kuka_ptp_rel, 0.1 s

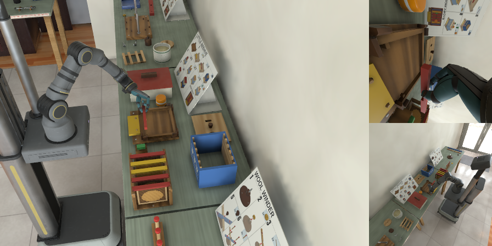R joints -40 40 3 105 107 -68 -101, 456 123 122, -3 -78 -63, 100 -5 1, 3, tips 13 28 104, 13 49 105, 5 38 53. Torso joints 585. Base. Camera 437 -1285 1350, 12 72 -69, 99 -16 0

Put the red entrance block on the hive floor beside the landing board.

PTP_REL {A1 -0.43, A2 1.74, A3 0.17, A4 -1.05, A5 -0.03, A6 -0.19, A7 0.87}
GRIP(0.5)
